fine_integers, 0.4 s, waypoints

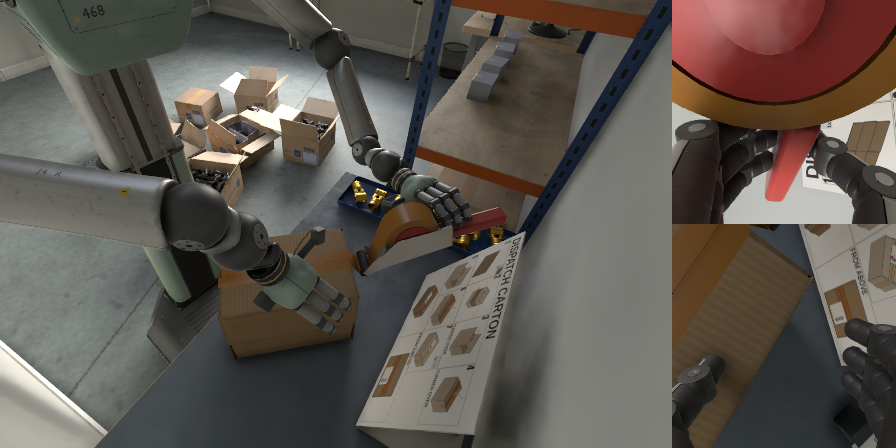R 647 -51 222, 20 41 -89, 98 -4 20, 91, tips 0 -55 145, 23 53 146, 0 53 147, -23 53 147. L 755 239 279, 94 -34 6, 10 12 -99, 16, tips 0 23 145, 23 -9 144, 0 -11 146, -23 -13 146. Base. Camera 883 -298 776, -44 54 -72, 75 66 4
64655,-5123,22232,-20560,-20671,-6648,9065,0,-5516,14494,2303,5291,14638,0,5319,14667,-2303,5311,14682,75548,23896,27874,-8634,14509,-13780,1592,0,2268,14521,2303,-867,14440,0,-1094,14569,-2303,-1292,14556,0,0,0

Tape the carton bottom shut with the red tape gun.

64670,-5011,21507,-20619,-20801,-6889,8875,0,-5411,14573,2303,5320,14601,0,5282,14670,-2303,5256,14738,73917,23753,25755,-9832,14510,-14359,97,0,-849,13011,2303,807,13644,0,350,13950,-2303,6,14020,-3,8,3
